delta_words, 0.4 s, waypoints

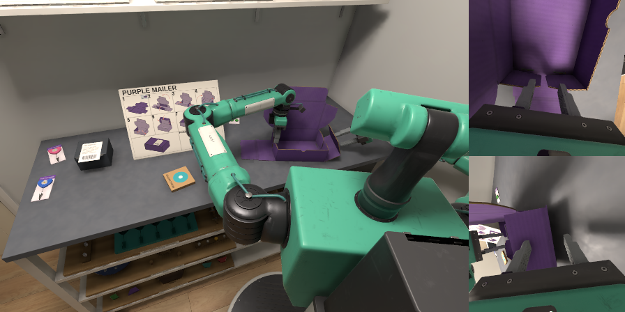R 523 675 881, -71 65 26, 67 74 1, 60. L 218 667 869, -1 100 -7, -4 -7 -100, 42. Base. Camera 747, 3 67 74, 100 -4 0

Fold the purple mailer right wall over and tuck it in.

R left 39 down 4 away 2 tipaway 3 cw 3 tipright 4 close 4 L down 19 tipnear 2 open 3 B500500500
